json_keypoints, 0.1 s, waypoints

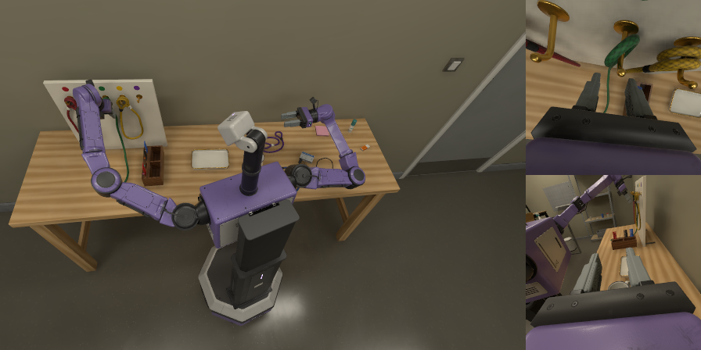R 354 -333 306, 20 98 -6, 98 -20 0, 42. L 652 403 309, 44 -14 -89, -29 -96 1, 42. Base. Camera -456 306 1283, 47 -33 -82, -44 -89 11
{"right": {"points": [329.9, -450.3, 313.2, 323.6, -326.7, 306.3, 384.3, -339.2, 306.2]}, "left": {"points": [599.1, 419.5, 415.8, 643.0, 372.7, 309.7, 661.1, 432.4, 309.2]}, "base": [0.0, 0.0, 0.000]}

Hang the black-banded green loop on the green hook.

{"right": {"points": [330.1, -450.2, 313.4, 323.9, -326.7, 306.2, 384.6, -339.2, 306.3]}, "left": {"points": [550.4, 436.1, 435.4, 598.7, 390.5, 330.7, 599.9, 452.3, 322.9]}, "base": [0.0, -0.1, 0.000]}
